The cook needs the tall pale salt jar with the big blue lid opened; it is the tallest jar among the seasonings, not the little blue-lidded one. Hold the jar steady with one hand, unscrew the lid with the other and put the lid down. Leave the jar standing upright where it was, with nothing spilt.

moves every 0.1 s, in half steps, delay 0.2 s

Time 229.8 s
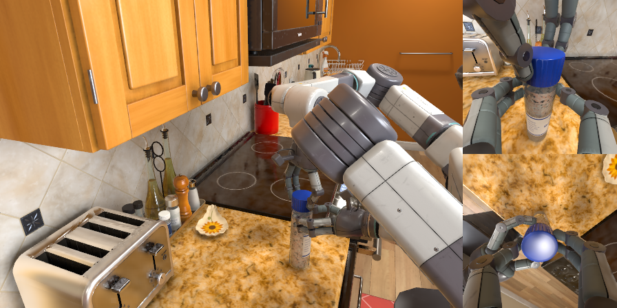C522 R535607427499600500450500587044t500468644i512528646m488530646e605555499 L536619426420520557558500581043t500530645i512470646m488471646e534539359

R508504502498394499500e462482474
R507504504499396497500e463476472
R507504504501396498500e458488476
R507504504500400500500e457502482
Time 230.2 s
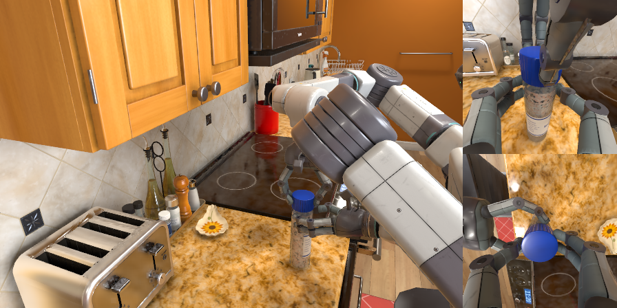C522 R535606427500600500401500517044t500468644i512528646m488530646e605554499 L536619426420520557558500581043t500530645i512470646m488471646e534539359

R507504504498410499500e455504481
R505502503498428499500
R505494503501458498500
R505486503
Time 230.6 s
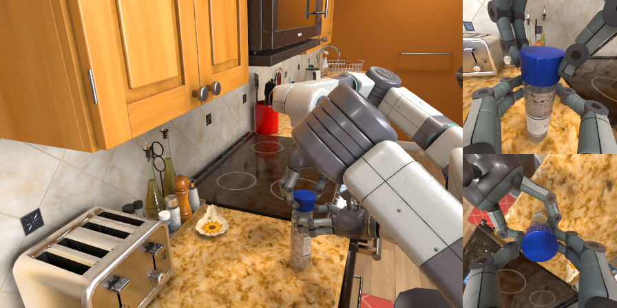C522 R536606427500600499411500454043t500468644i512528646m488530646e604558500 L537619427420520557558500581043t500530645i512470646m488471646e534540359

R503488502500498500500
R503496502
hold
hold
